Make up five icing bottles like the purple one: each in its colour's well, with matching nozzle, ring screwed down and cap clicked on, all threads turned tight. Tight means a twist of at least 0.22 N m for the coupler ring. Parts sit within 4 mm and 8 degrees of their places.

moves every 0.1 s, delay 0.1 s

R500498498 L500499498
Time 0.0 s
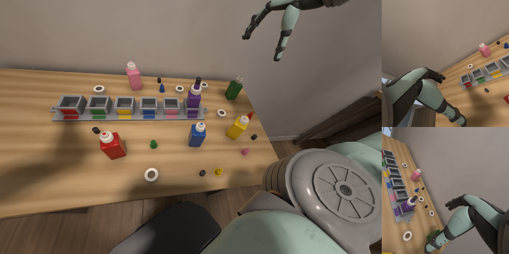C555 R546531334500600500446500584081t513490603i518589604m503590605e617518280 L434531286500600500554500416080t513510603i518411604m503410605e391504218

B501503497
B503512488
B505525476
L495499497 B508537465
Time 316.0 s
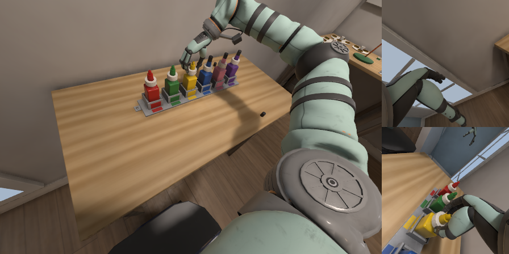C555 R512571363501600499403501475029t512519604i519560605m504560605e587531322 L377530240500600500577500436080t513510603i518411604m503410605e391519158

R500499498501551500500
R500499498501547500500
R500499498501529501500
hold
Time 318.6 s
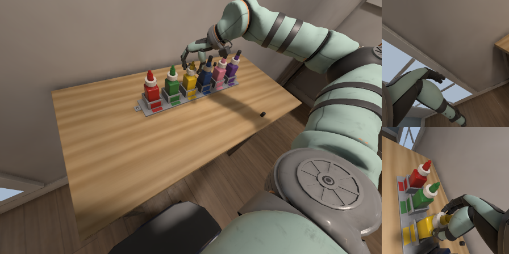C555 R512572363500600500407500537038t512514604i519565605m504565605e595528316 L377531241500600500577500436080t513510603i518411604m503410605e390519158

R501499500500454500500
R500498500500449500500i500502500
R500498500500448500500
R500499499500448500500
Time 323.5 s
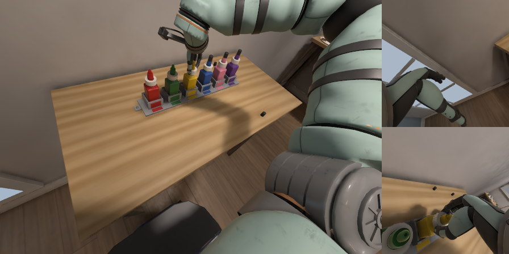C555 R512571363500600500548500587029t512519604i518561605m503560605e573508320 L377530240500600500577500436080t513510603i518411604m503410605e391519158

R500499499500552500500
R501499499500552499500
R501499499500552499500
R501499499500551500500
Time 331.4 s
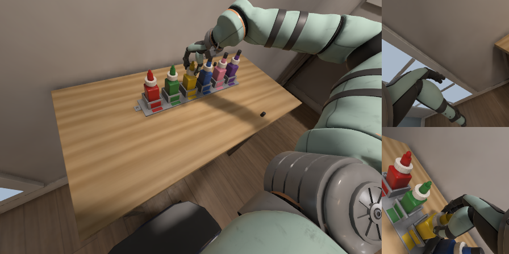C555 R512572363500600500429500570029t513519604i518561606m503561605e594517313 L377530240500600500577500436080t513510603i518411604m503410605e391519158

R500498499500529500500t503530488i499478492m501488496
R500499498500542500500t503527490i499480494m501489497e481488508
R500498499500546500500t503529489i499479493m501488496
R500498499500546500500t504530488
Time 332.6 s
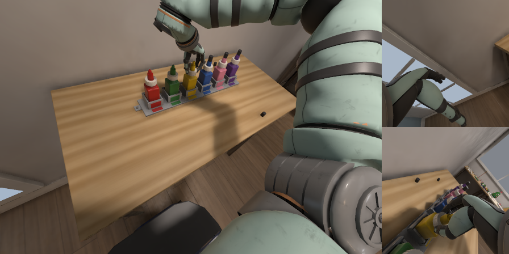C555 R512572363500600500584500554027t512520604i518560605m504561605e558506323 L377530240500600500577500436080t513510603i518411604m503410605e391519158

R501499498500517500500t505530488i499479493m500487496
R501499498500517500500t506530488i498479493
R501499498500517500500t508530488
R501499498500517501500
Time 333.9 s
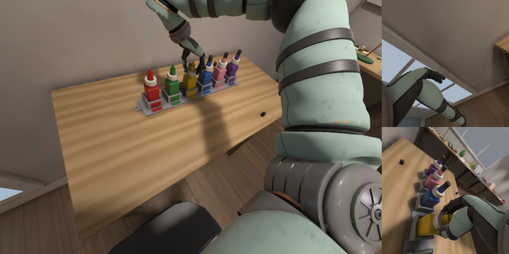C555 R512572362500600501600500496027t506520604i519559605m503561605e548509324 L377530240500600500577500436080t513510603i518411604m503410605e391519157

Rt499500500i500499500m500499500
Rt500499500i500501500m500501500
R501499498t500499500i500502500m500502500
Rt501499500i500502500m500502500
Rt501498500i500502500m500503500
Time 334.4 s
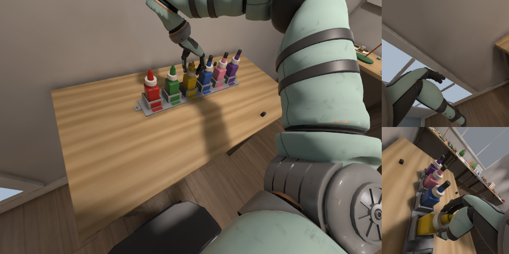C555 R512572362500600500600500495031t505518604i520561605m503563605e548509325 L377530240500600500577500436080t513510603i518411604m503410605e391519158

Rt503491500i499508500m500508500
Rt505491500i499511500
Rt505493501i498508500m500504500
Rt504498501i499501500
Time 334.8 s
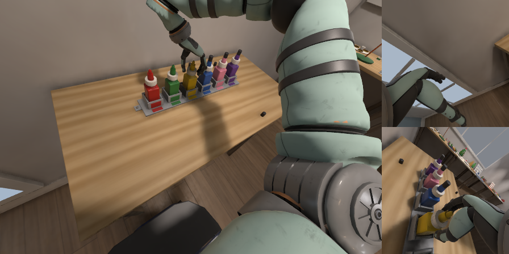C555 R512572362500600500600500495047t509510604i519570605m503570605e548509325 L377530240500600500577500436080t513510603i518411604m503410605e391519158

Rt503500500m500499500
hold
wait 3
R502498500
hold
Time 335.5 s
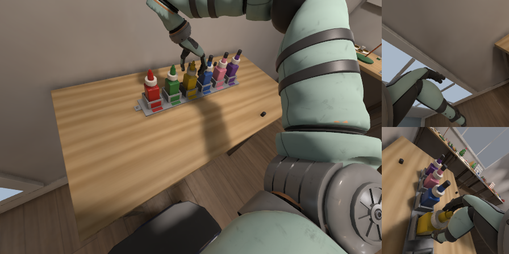C555 R512572362500600500600500495047t512510604i518570605m503569605e549509325 L377530240500600500577500436080t513510603i518411604m503410605e391519158

hold
hold
R502498499500482500500
R502498499500464500500
R502497499500459500500
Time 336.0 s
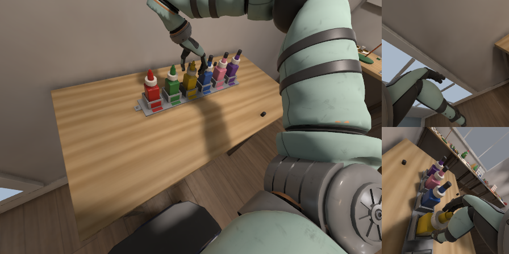C555 R512572362500600500599500514047t512510604i518570605m503569605e553507323 L377530240500600500577500436080t513510603i518411604m503410605e391519157

R502497500500458500500
R502497500500458500500
R502497500500461500500
R502498500500476500500
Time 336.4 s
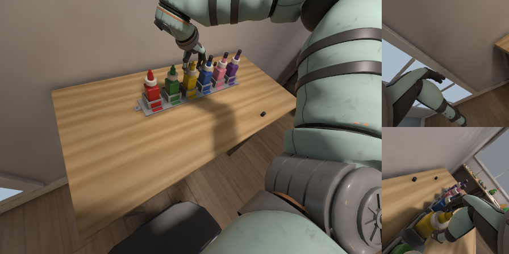C555 R512572362500600500576500565047t512510604i518570605m503569605e562505322 L377530240500600500577500436080t513510603i518411604m503410605e391519158

hold
hold
hold
R502486498500501501500
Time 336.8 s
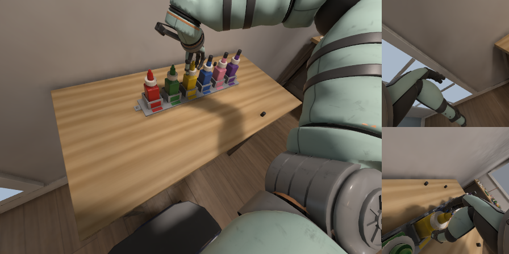C555 R513571363501600500560500580047t512510604i518570605m503569605e567506321 L377530240500600500577500436080t513510603i518411604m503410605e391519158

R506474498t500503500i500497500m500497500
R515468496500502501500t500505500i500492500m500495500
R526469493500503500500i500495500m500495500
R538482490500504500500t500504500i500495500m500495500
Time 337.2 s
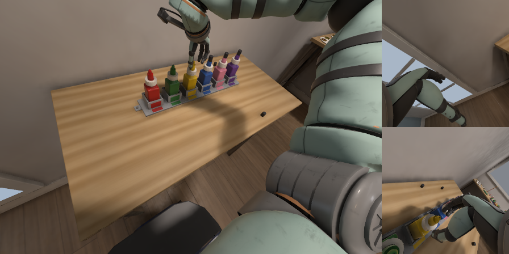C555 R516562362499600500561501579042t513512604i518567606m503567605e571503318 L377530240500600500577500436080t513510603i518411604m503410605e391519158

R547497488500506500500t500504500i500496500m500495500e539513489
R550509488500506499500t500504500m500496500e541524491
R550517488500506499500t500504500e540528489
R548520488499506500500t500506499i499495499m500497499e537529486
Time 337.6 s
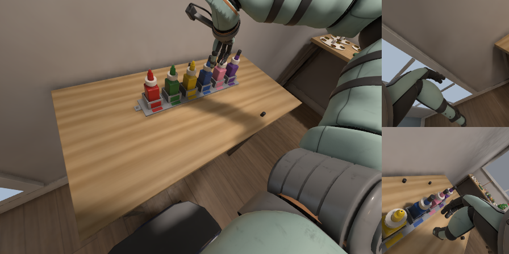C555 R536561357499600501568500574031t513517604i518560606m503560605e593511311 L377530240500600500577500436080t513510603i518411604m503410605e391519158

R548522488499506500500t500501500i500499500m500499500
R548522488500506499500
R547522487500506499500i500502500m500501500
R547522487500506499500e527520470
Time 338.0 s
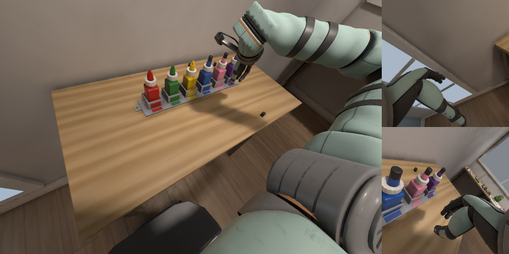C555 R555570352499600500573501568027t513520604i518559605m503559605e606522303 L377530241500600500577500436080t513510603i518411604m503410605e390519158

R547522488500506499500e524510467
R547521488500506499500e520505465
R546521488500506500500e516500465
R545521488500506500500e512495467
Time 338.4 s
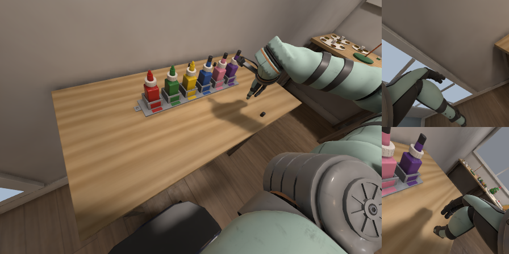C555 R578582347499600500580500560028t513519604i518560605m503560605e619529284 L377530241500600500577500436080t513510603i518411604m503410605e390519158

R542519489500505500500e508491471
R533514491500504500500e503491480
R523509493500503499500e501493488
R512504496e499496496
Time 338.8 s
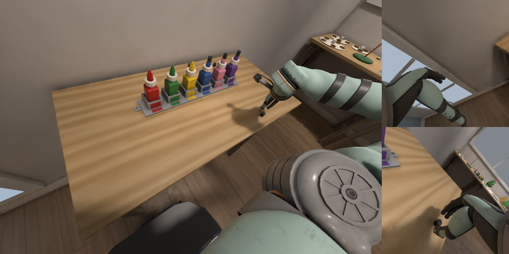C555 R593589343499600500584501555028t513519604i518560605m503560605e621526275 L376531241500600500577500436080t513510603i518411604m503410605e390519158

hold
hold
hold
hold
hold
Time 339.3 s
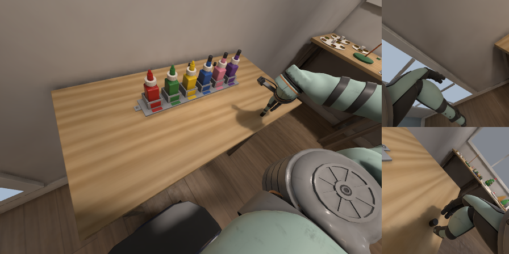C555 R596590342500600500584500554028t513519604i518560605m503560605e621525273 L377530241500600500577500436080t513510603i518411604m503410605e390519158

hold
R499498500
hold
R500499499
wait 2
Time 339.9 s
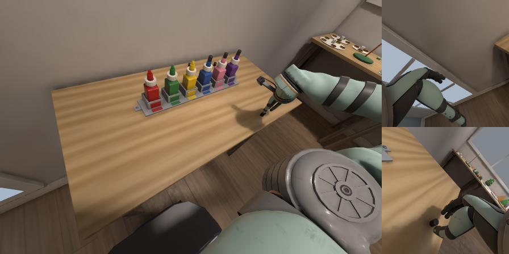C555 R596591342500600500584500554028t513519604i518560605m503560605e621525273 L377530241500600500577500436080t513510603i518411604m503410605e390519158

R501506500
R501513501t500502500i500498500m500498500e496494510
R501514501t500505500i500496500m500496500e494491512
R500512500i500496500m500496500e495493510
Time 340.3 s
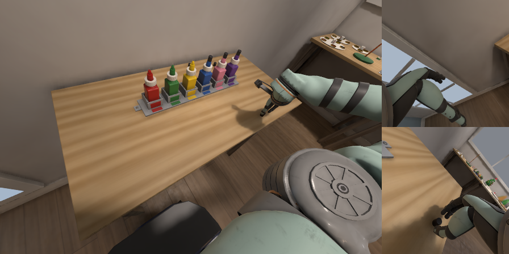C555 R596595343500600500584500554025t513520604i518558605m504558605e620522276 L377530241500600500577500436080t513510603i518411604m503410605e390519158

R500507499t500504500i500496500m500495500e497496507
Rt500504500i500496500m500495500
Ri500496500m500495500
Rt500503500i500496500m500495500
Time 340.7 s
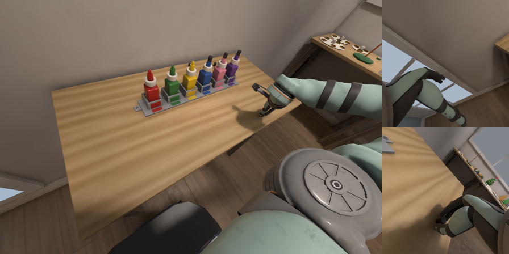C555 R596598343500600500584500554016t513525604i518554605m504553605e619521277 L377530241500600500577500436080t513510603i518411604m503410605e390519158

Rt500504500i500496500m500495500
Ri500495500m500495500
Rt500501500i500499500m500500499
Rt500503499i500499499m500500499
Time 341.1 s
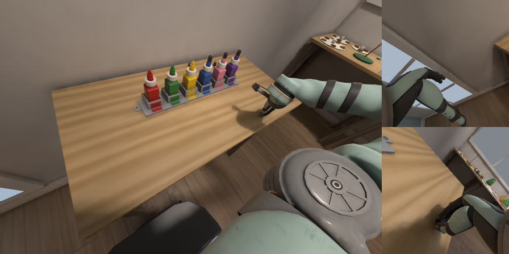C555 R596598343500600500584500554011t513526605i518550606m503549606e619521277 L377531241500600500577500436080t513510603i518411604m503410605e390519158

R500497499
R497487500500499500500t500505499i500497499m500497500
R493476501500497500500
R483467503500493500500
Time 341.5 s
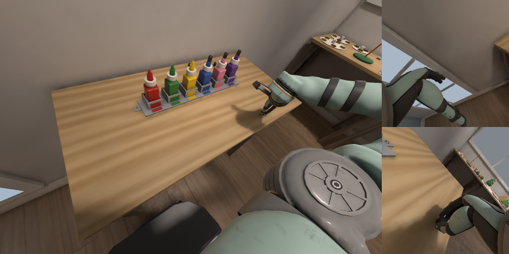C555 R594592343500600500583500556010t513527605i518550605m503549606e619521276 L377530241500600500577500436080t513510603i518411604m503410605e390519158

R472463506500488500500
R464465508500485500500e497502512
R460469509500483500500
R458473510500482500500
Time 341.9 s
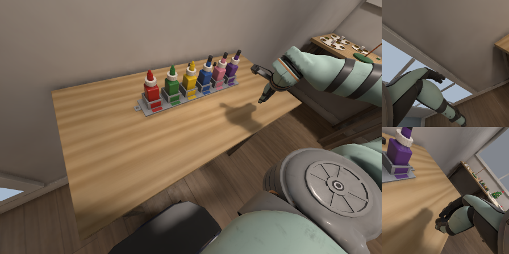C555 R580577347500600500569500572010t513527605i518550605m503549606e618520280 L377530241500600500577500436080t513510603i518411604m503410605e390519158

R458476510500482501500
R458477509500482501500
R458477509500482501500
R457478510501482500500
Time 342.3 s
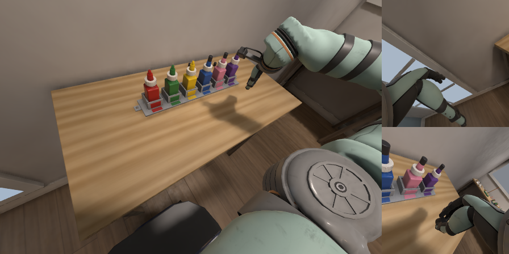C555 R563569351500600500550500587010t513527605i518550605m503549606e615520287 L377530241500600500577500436080t513510603i518411604m503410605e390519158

R457479510501482500500
R458478510500482501500
R458478509500482501500
R458479509500482501500
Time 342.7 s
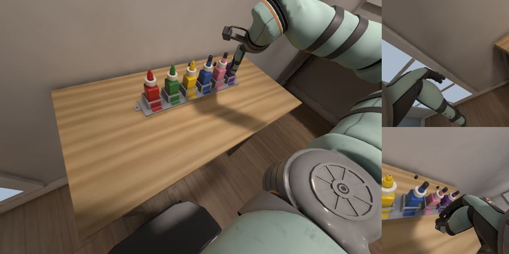C555 R541558356500600500520500598010t513527605i518550605m503549606e606520303 L377530241500600500577500436080t513510603i518411604m503410605e390519158

R458480510501482501500
R458482510501482500500e474497524
R458487509500483500500
R462495508501484501500
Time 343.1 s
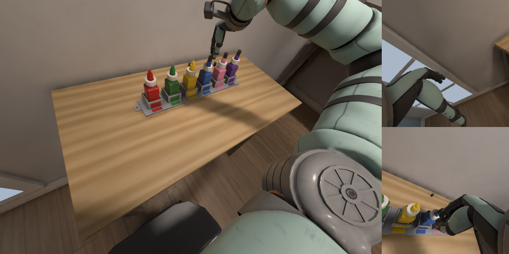C555 R522551361500600499493501600010t513527605i518550605m503549606e594520314 L377530241500600500577500436080t513510603i518411604m503410605e390519158

R468504507501486501500
R479511504500491501500
R490515502500495501500
R498510500
